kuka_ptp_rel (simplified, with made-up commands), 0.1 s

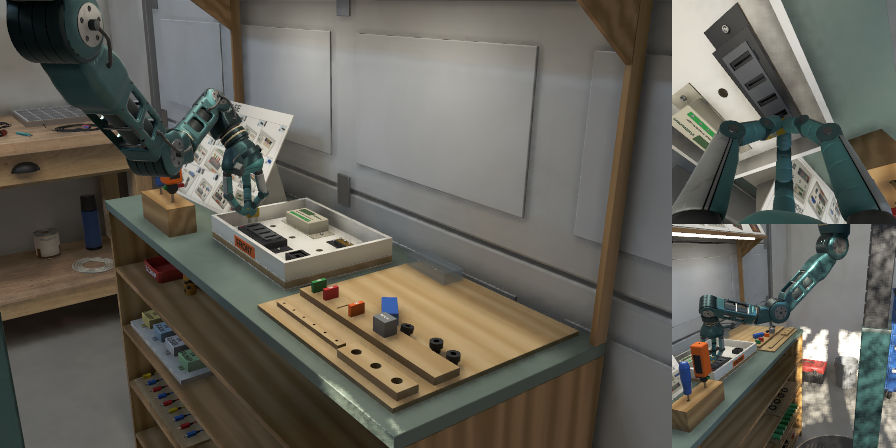R joints -42 40 67 -44 -110 -90, 500 280 925, 5 0 -100, -48 87 -2, 3, tips 0 -11 151, 6 3 150, -10 5 151. Torso joints 715. Base. Camera -148 -1057 1389, 52 79 -32, 83 -56 -1

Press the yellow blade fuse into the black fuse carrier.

PTP_REL {A1 -0.20, A2 -0.66, A3 0.28, A4 -0.26, A5 0.82, A6 0.23}
GRIP(9.8)
